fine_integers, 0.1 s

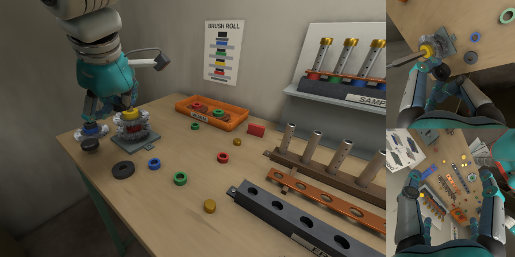R 354 -271 559, 0 0 -100, 0 100 0, 126, tips 0 -73 123, 72 0 123, 0 72 123, -72 0 123. L 361 319 158, 31 32 -90, 6 -95 -32, 0, tips 0 -23 85, 32 0 126, 0 -26 125, -19 0 91. Base. Head 28 31. Camera 155 42 304, 75 40 -52, 47 -88 0
35365,-27064,55892,47,-31381,27,12610,0,-7257,12321,7239,0,12327,0,7240,12327,-7241,0,12326,36117,31939,15822,-27767,-67,-4496,0,0,-2306,8522,3212,0,12637,0,-2645,12540,-1935,0,9067,0,0,0,4858,5491

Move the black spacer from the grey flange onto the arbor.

35395,-27061,55883,43,-31374,26,12610,0,-7253,12323,7235,0,12329,0,7235,12329,-7235,0,12329,40361,33688,20089,-27758,-186,-4464,0,0,-2373,8565,1789,0,12292,0,-1410,12170,-1974,0,9047,-5,-1,-3,4829,5493
